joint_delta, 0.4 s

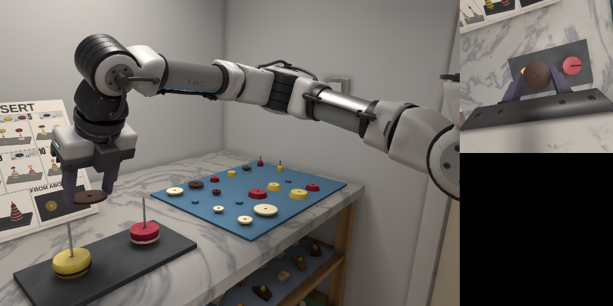R joints 9 100 -82 102 -104 95 89, 701 344 149, 43 3 -90, 5 -100 0, 53. Torso joints 622. Base. Camera 174 530 352, 70 -67 -25, -69 -72 2

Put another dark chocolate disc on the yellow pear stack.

R444492476455482488512498
